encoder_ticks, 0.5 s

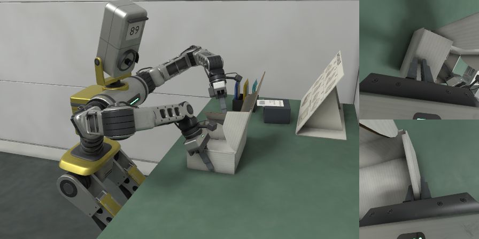R joints 115 39 -112 121 -104 70 -96, 451 -123 26, 46 2 -89, 2 -100 -1, 10. L joints 115 56 -99 117 -76 64 -103, 439 134 112, 32 -42 -85, 19 -85 49, 11. Torso joints 228. Base. Camera 750 -1189 661, -33 86 -39, 94 34 -4
3355,2491,774,3428,861,2847,957,10,3362,2690,926,3376,1182,2772,873,11,228,0,0,2048

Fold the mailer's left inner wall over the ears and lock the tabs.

3342,2488,762,3430,829,2836,972,9,3408,2462,854,3335,1065,2947,881,50,230,0,0,2048
